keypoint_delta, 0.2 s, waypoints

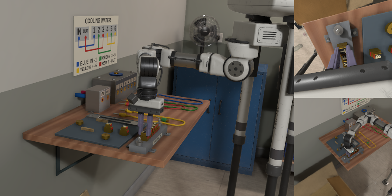R 15 416 1137, 0 100 0, -94 0 33, 17. Base. Camera 470, 1 25 97, 100 -6 0

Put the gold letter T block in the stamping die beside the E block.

R500505500495501502505501499 B500500500
